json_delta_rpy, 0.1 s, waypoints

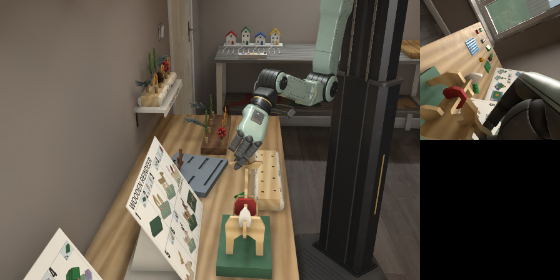R 620 175 251, 41 -25 -88, 63 78 7, 0, tips 19 41 148, 22 67 151, 8 54 76, -13 52 67. Base. Camera 1293 1110 834, -48 -78 -41, -85 53 -2

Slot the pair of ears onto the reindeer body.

{"arm": {"position": {"x": 0.0, "y": 0.0, "z": 0.1}, "rotation": {"roll": -0.1, "pitch": 0.0, "yaw": -0.8}, "grip": 0.02, "thumb": {"thumb_x": 0.6, "thumb_y": -3.0, "thumb_z": 0.0}, "index": {"index_x": -0.5, "index_y": 3.3, "index_z": -0.1}, "middle": {"middle_x": 0.0, "middle_y": -0.8, "middle_z": 0.5}, "ring": {"ring_x": 0.0, "ring_y": 0.1, "ring_z": 0.0}}, "base": {"forward": 0.1, "left": 0.0, "turn_left": 0.0}}
